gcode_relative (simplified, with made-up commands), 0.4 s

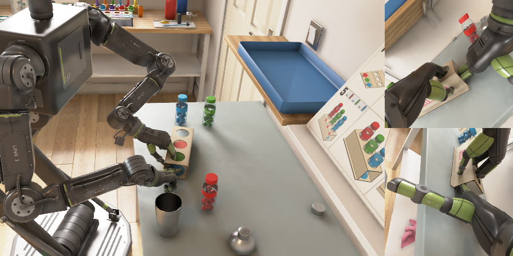R 423 -114 736, 29 -7 -95, 24 97 0, 96, tips 123 4 33, 30 153 82, 6 163 89, -10 38 59, -28 36 54. L 397 0 796, 32 3 -95, -94 -8 -32, 6, tips 16 -40 123, 23 -69 124, 8 -53 125, -10 -43 56, -22 -42 51. Base. Camera 580 -934 1610, -9 82 -57, 98 17 9

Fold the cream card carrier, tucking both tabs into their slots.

T1 G91 G1 X-0.3 Y0.2 Z0.2
T1 M100 (index) -4.9 -0.8 1.5
T1 M100 (middle) -5.1 0.0 0.0
T2 G91 G1 X-0.6 Y-0.1 Z2.4 A0.0 B0.0 C0.0 S0.0
